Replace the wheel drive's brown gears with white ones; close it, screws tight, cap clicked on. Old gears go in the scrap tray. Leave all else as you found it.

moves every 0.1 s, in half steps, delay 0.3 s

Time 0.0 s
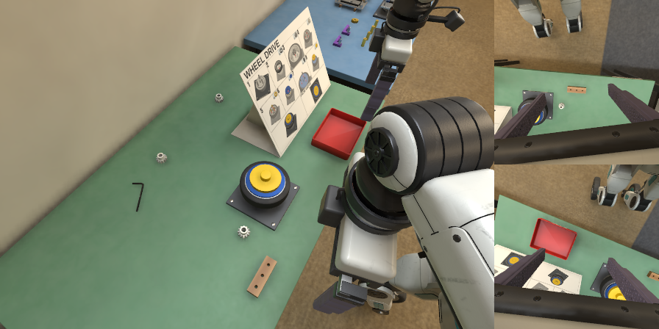C555 R578617381500600500469500405128e652546394 L534604280500600500470500405128e553549208

hold
B504500497
B515500490
B530500482
B543499474
B552498467
R501502502 B556498464
L501500502 B557498464
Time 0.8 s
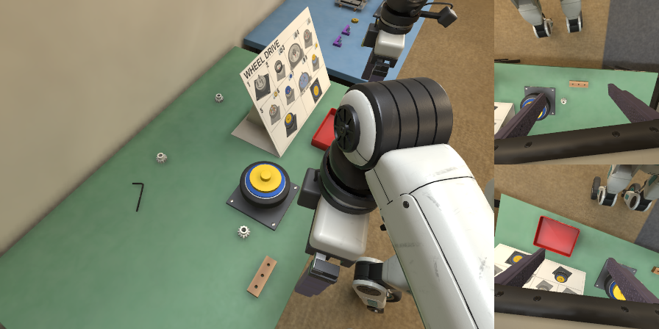C555 R572617388500600500465500406128e647546397 L524604289500600500465500406128e538549217

R500500500 B553498466
B546499470
B535499477
B521499486
L503498497 B507500495
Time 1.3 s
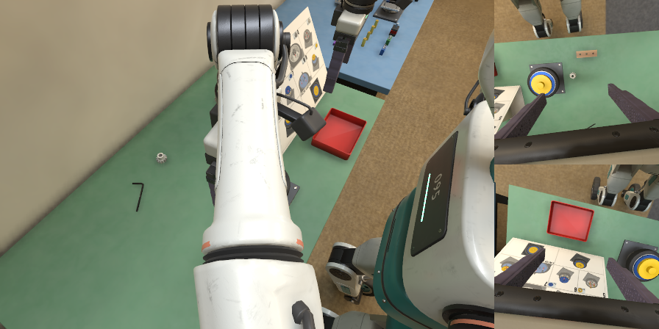C555 R560618408500600500452500412128e636546407 L499604317500600500453500412128e504549243

R503498497
hold
hold
hold
hold
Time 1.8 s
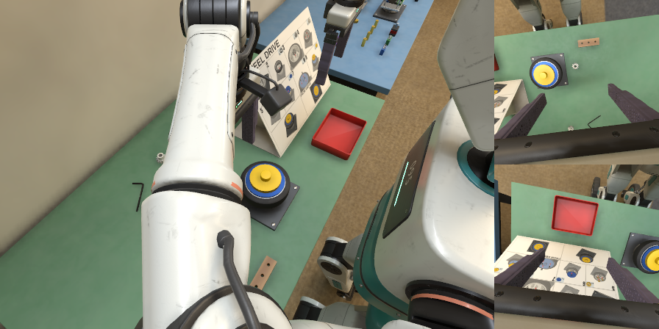C555 R559617411500600500450500413128e634546408 L495604321500600500450500413128e498549247

hold
L484516485
L463532469
L451544454
L444548448
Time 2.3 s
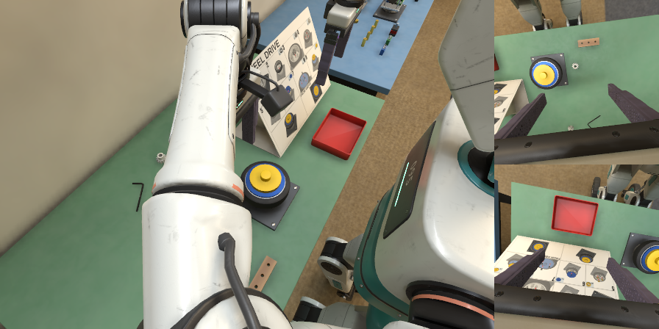C555 R559618411500600500450500413128e634546408 L494605320500600500450500413128e497550246

L442550448e487530452
L442552448e491530454
L442552448e490534455
L444550448e493532460
L452542457
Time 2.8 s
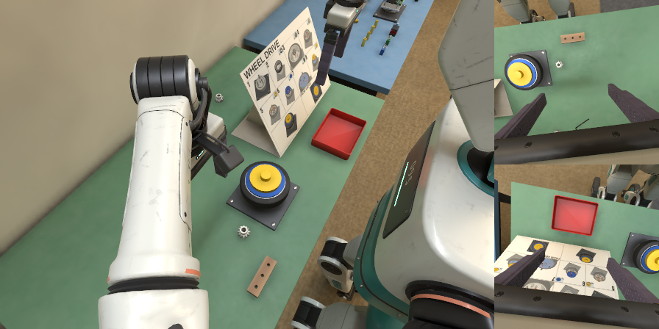C555 R559618411500600500450500413128e634546409 L478619307500600500450500413128e493559233

L463530469
L480516482
hold
hold
hold
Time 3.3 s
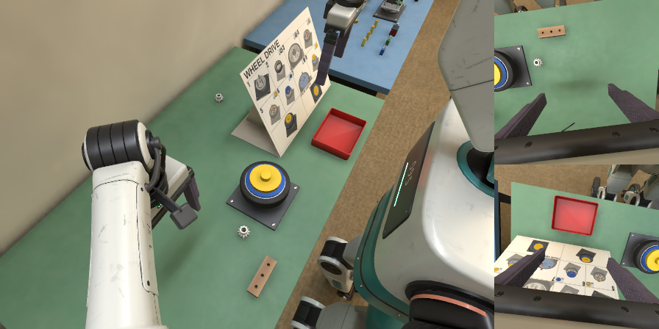C555 R558618411500600500450500413128e634546408 L467629296500600500450501413128e492566225

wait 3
R502500501500502500500
R506500502498506501500
R512502501495512503500
R516502503494516505500
R518504501492518506500
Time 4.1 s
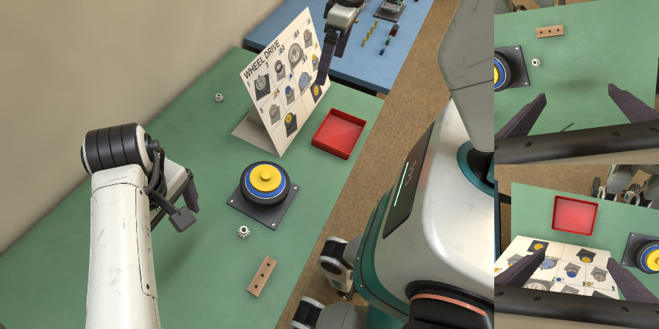C555 R559618411500600500449500414128e634547409 L467629296500600500450500413128e492566225

R521504500490522507500e541522503
R523508498488526507500e544526505
R522510496485526508500e546536507
R521512494483528510500
R517516490481530509500
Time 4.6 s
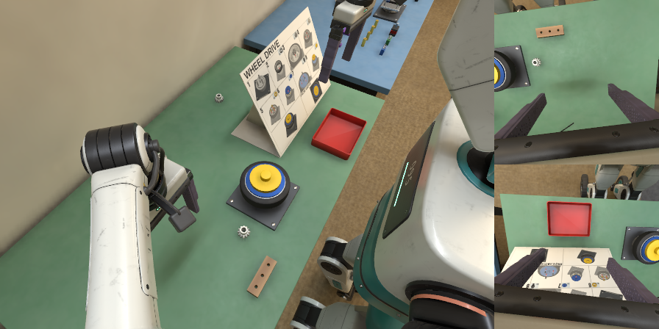C555 R564619412493599492435490425128e645553410 L467629296500600500450500413128e492566225

R512520489479528508500
R503522484474526509500
R496524478472524509500e524580519
R487524471471520508500e512590522
R476524462471516506500e497592524
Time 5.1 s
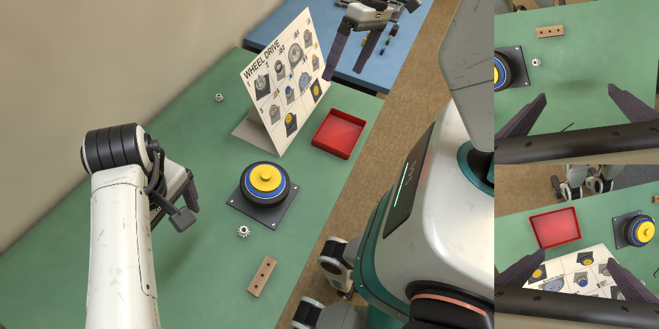C555 R568623409480595477419471449128e657569414 L467629296500600500450500413128e492566225

R466524451469512506500e484592527
R460520438470506504500e468590524
R454512428473500500500e449586527
R450508421475494499500e433578524
R445502417480490498500e419564522
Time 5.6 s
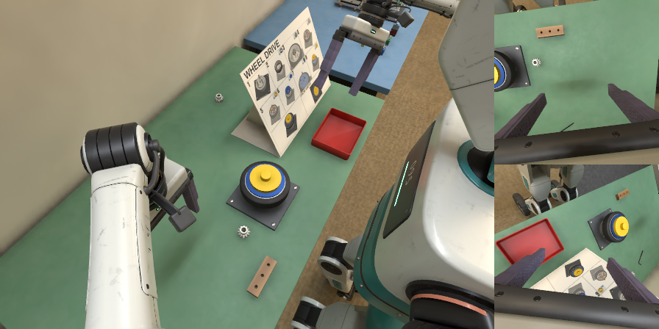C555 R562629398468583455415453474128e654595420 L467629296500600500450500413128e492566225

R444502415487486496500e403552520
R445500417493482496500e394536515
R447502424499480496500e390522507
R449506433506480495500e387508501
R449512439512478495500e387496494
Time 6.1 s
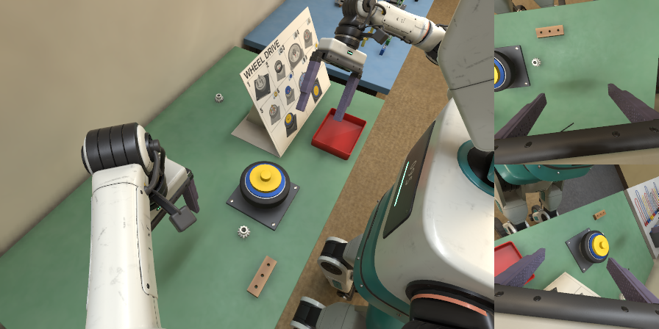C555 R547631376475575438416452475128e629611426 L467629296500600500450500413128e492566225

R449514446518478497500e387486486
R453514453524480497500e394478479
R456516458528482498500e405466476
R458516465530484498500e414458473
R463514470531486501500e418456466
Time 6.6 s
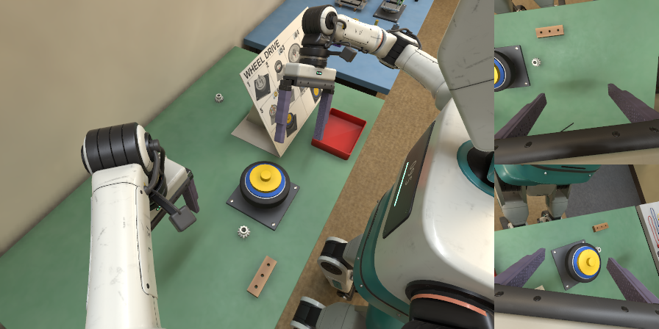C555 R533634358493582443421460453128e597610423 L467629296500600500450500413128e492565225

R467510476531486501500e429456465
R470508481531488501500e438458463
R472508488530490503500e446458463
R476506491528492504500e456458464
R479502494524494503500e465466469
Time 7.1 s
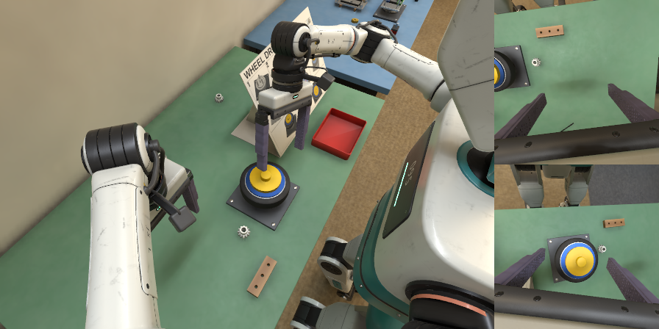C555 R522638349502595469429479432128e575598413 L467629296500600500450500413128e492565225

R482500497522494502500e471468471
R484500497518494503500
R487500500514496502500
R491498502510498503500
hold
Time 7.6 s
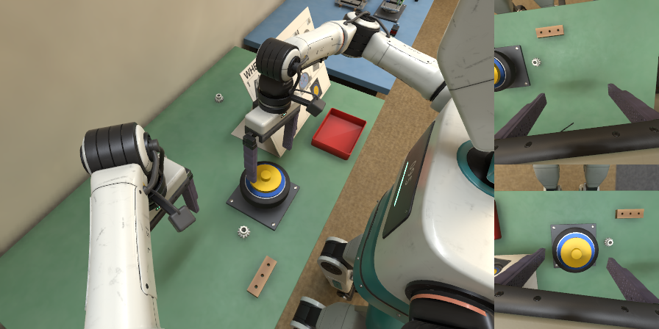C555 R516639347501600494435496424128e565588405 L467629296500600500450500413128e492566225

R500500500502500501500
hold
hold
R501530498500500500472
R501560498
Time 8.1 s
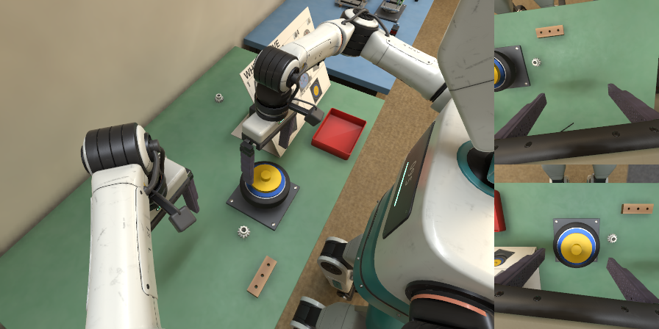C555 R515639348500600500436500423128e563587403 L467629296500600500450500413128e492566225

R502568501
R502562501
R502552499
R500538500
R498520499
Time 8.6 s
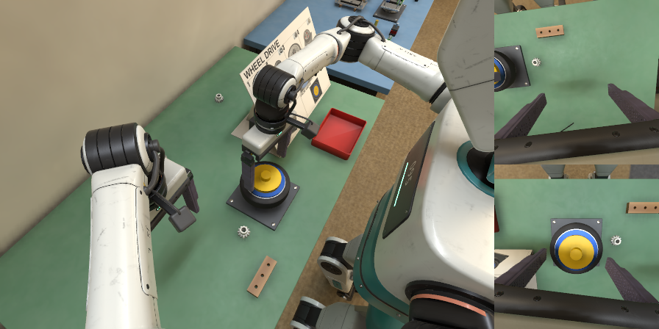C555 R515651347500600500436501423101e564594404 L467629296500600500450500413128e492566225

R500506500
hold
R500500500500500500460
R500500500500500500460
R500500500500500500460
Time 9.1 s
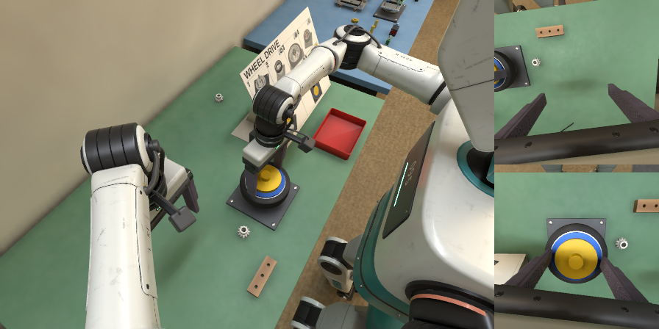C555 R515658347500600500436500423100e564597404 L467629296500600500450500413128e492566225

hold
R498500499500500500460
R500500500500500500490
R500500500500500500490
R500500500500500500490
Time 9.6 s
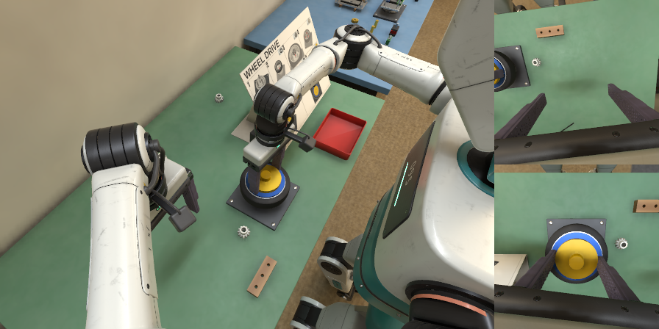C555 R515658347500600500436500423083e564597404 L467629296500600500450500413128e492566225

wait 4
R500488500
R500476500
R500470500
R504474501
R520476516
R542480535
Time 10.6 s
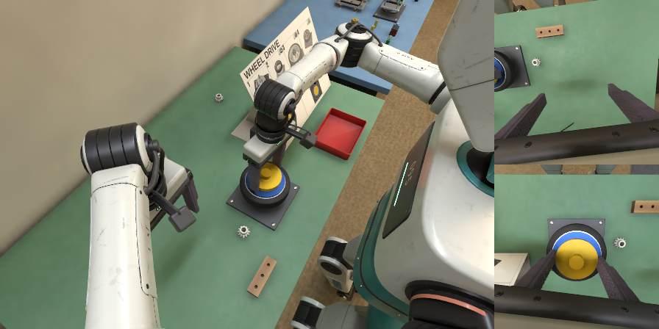C555 R515653347500600500436499423083e564595404 L467629296500600500450500413128e492566225

R564488552
R578496562501500498500e577492558
R583502566e586500556
R582512563e593510552
R573540557
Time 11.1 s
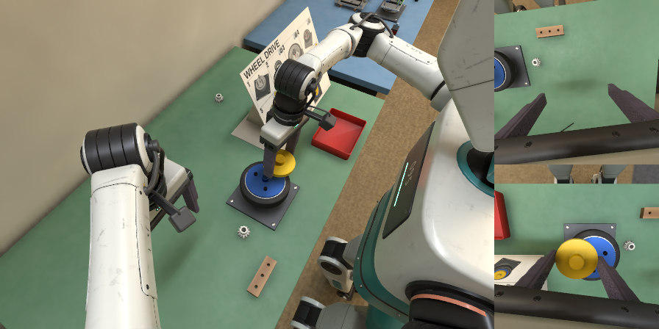C555 R528649358499600500436499423083e577593415 L467629296500600500450500413128e492566225

R559566546
R542586533
R529594523
R515586513
R507570506
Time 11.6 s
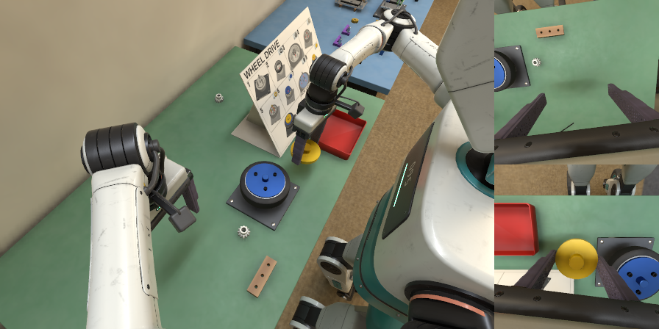C555 R546663372500600500436500423083e600600425 L467629296500600500450500413128e492566225

R502550501
R500532500
R500514500
hold
hold
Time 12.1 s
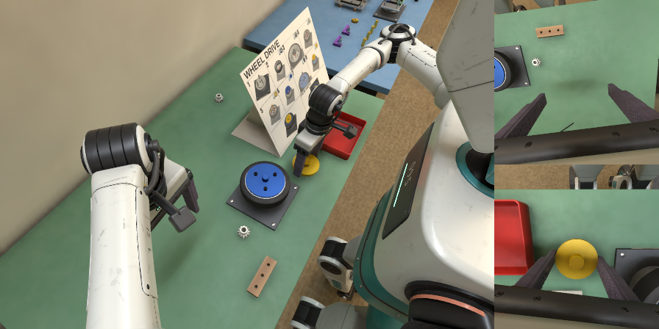C555 R549680374500600500436500423083e603608425 L467629296500600500450500413128e492566225

R500502500500500500512
hold
hold
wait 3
R500494500 L511504512500490500460
R500480500 L528512531500472500460
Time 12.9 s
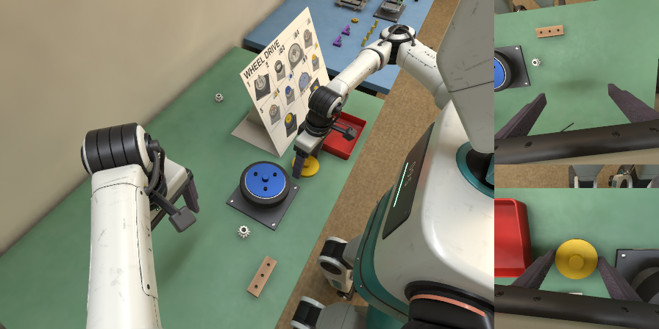C555 R549681374500600500436500423095e603608425 L467629296500600500450500413128e492566225

R500468500 L546518549500456500460e496482534
R499464502 L559522563500444500500e497478545
R505458512 L565524569500438500460e498480556
R519448528 L567526570502436501460e503480561
R532446549 L567524570502436499460e506480564
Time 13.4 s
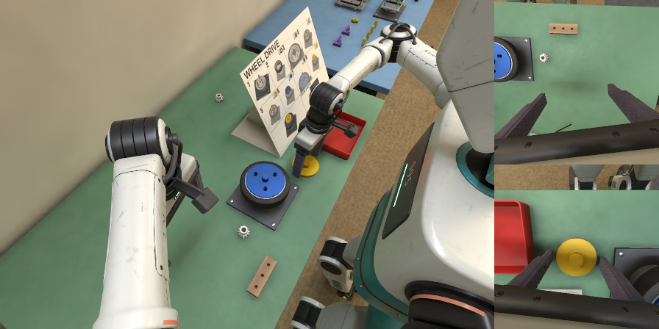C555 R549676374500600500436500423095e604605426 L475632304500600500474500403107e491563233

R542458564 L567524570502436499460e509482569
R543470567 L565524569502436501460e512482574
R537476559 L565524569500436500460e518484576
R526484539 L565524569502436499500e523486580
R512494516 L565524569502436499500
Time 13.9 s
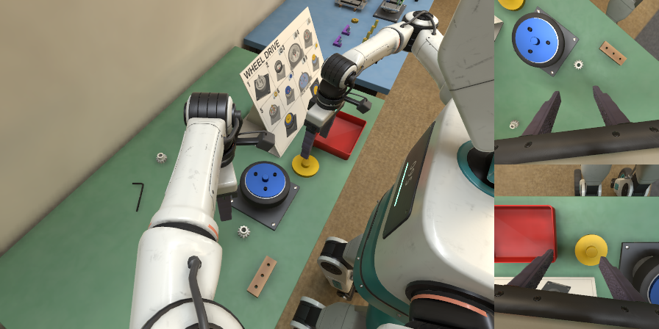C555 R556663386500600500436499423095e621599428 L494639324499600500535500406045e493557253

L559522561502442499500
L548518549502454501500
L530512534502470501500
L513504514
L501500502501496498500
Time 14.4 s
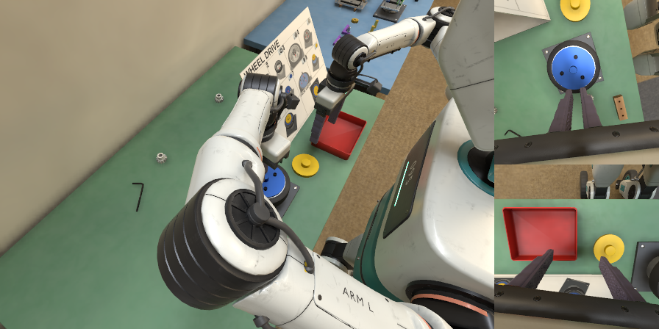C555 R561660393500600500436500423095e627597428 L511646342500600499580500441016e500554273

hold
hold
L486512511
L474524519502502501500
L471532521
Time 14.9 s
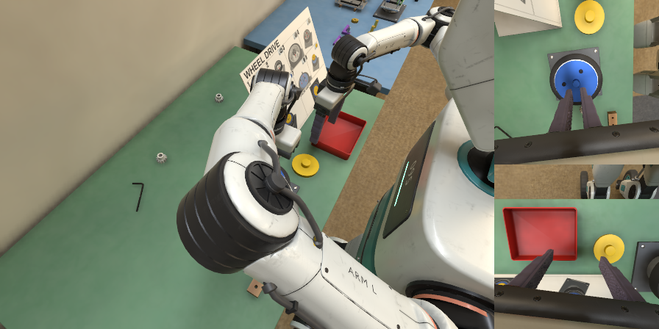C555 R561660393500600500436500423095e627597428 L514646345500600500586500449016e501555275

L477534516
L489536509
L497534503500500500495
L498524499
L500512500
